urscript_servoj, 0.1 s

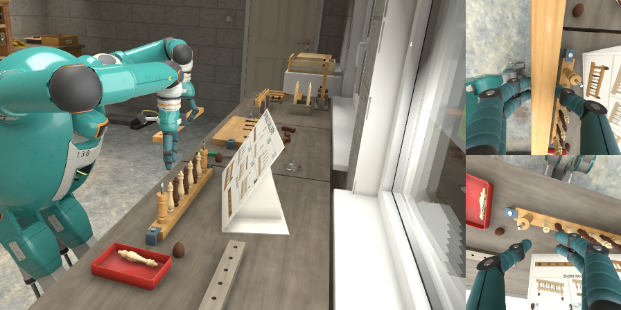R joints 114 56 -77 112 101 -87 -26, 434 -80 194, 0 1 -100, -30 95 1, 37, tips 0 -28 145, 12 27 146, -12 27 146. L joints 89 94 -52 136 -74 91 66, 347 268 206, 1 1 -100, 100 -1 1, 30, tips 0 23 145, 12 -24 146, -12 -24 146. Torso joints 421. Base. Camera 806 -1041 594, -19 92 -35, 97 22 6
servoj([1.9951, 0.9783, -1.3355, 1.9579, 1.7686, -1.5225, -0.4599]) # right
rq_move(179) # right
set_thumb([0.000, -0.028, 0.145]) # right
set_index([0.012, 0.027, 0.146]) # right
set_middle([-0.012, 0.027, 0.146]) # right
servoj([1.5614, 1.6433, -0.9001, 2.3821, -1.2938, 1.5905, 1.1492]) # left
rq_move(195) # left
set_thumb([0.000, 0.023, 0.145]) # left
set_index([0.012, -0.024, 0.146]) # left
set_middle([-0.012, -0.024, 0.146]) # left
set_torso([0.421])
set_base([0.000, 0.000, 0.0000])

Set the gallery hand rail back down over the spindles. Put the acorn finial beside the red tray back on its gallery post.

servoj([1.9430, 1.0799, -1.2935, 1.9998, 1.7620, -1.5522, -0.9418]) # right
rq_move(178) # right
servoj([1.6389, 1.4640, -0.9455, 2.3296, -1.3313, 1.6439, 1.2721]) # left
rq_move(225) # left
set_thumb([0.000, -0.003, 0.134]) # left
set_index([0.012, -0.002, 0.138]) # left
set_middle([-0.012, -0.001, 0.137]) # left
